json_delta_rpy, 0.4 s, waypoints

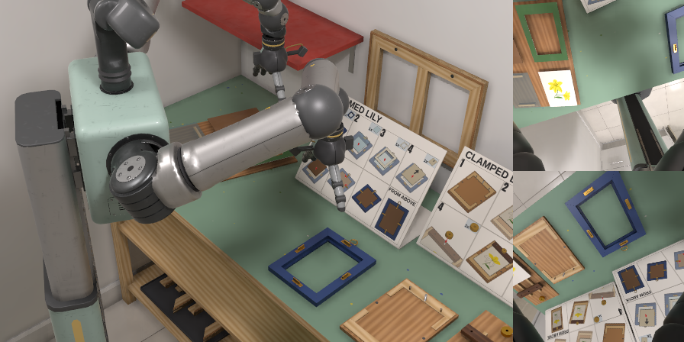R 515 -27 307, 0 0 -100, 0 100 0, 126, tips 0 -103 125, 23 101 129, 0 101 129, -23 101 129. L 484 348 347, 0 0 -100, 0 -100 0, 126, tips 0 102 125, 23 -101 129, 0 -101 129, -23 -101 129. Base. Camera -1 -1373 1443, 20 77 -61, 97 -25 -1

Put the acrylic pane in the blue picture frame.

{"right": {"position": {"x": 0.4, "y": -0.2, "z": 0.0}, "rotation": {"roll": 0.0, "pitch": -0.1, "yaw": 0.0}, "thumb": {"thumb_x": 0.0, "thumb_y": 0.5, "thumb_z": -0.4}, "index": {"index_x": 0.0, "index_y": 1.2, "index_z": -1.1}, "middle": {"middle_x": 0.0, "middle_y": 1.2, "middle_z": -1.1}, "ring": {"ring_x": 0.0, "ring_y": 1.2, "ring_z": -1.1}}, "left": {"position": {"x": -3.1, "y": -1.3, "z": -5.0}, "rotation": {"roll": -0.1, "pitch": 0.2, "yaw": 1.5}, "thumb": {"thumb_x": 0.0, "thumb_y": 0.0, "thumb_z": 1.0}, "index": {"index_x": 0.0, "index_y": 1.0, "index_z": 1.0}, "middle": {"middle_x": 0.0, "middle_y": 1.0, "middle_z": 1.0}, "ring": {"ring_x": 0.0, "ring_y": 1.0, "ring_z": 1.0}}, "base": {"forward": 0.2, "left": 0.0, "turn_left": 0.0}}
